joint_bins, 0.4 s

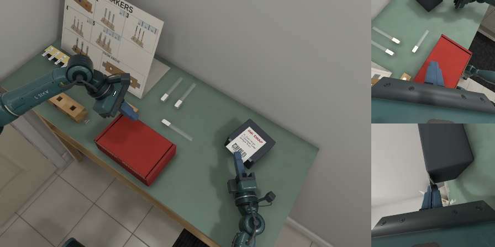R joints 47 31 -38 57 -43 31 -1, 717 -206 76, 76 65 0, 0 0 -100, 0. L joints 79 31 -60 71 -87 81 -34, 605 115 154, 19 -54 -82, -95 -32 -1, 0. Torso joints 342. Base. Camera 336 -211 869, 42 23 -88, 57 -82 6

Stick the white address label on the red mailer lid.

136 138 115 145 124 119 151 1 128 128 128 128 128 128 128 0 128 128 128 128
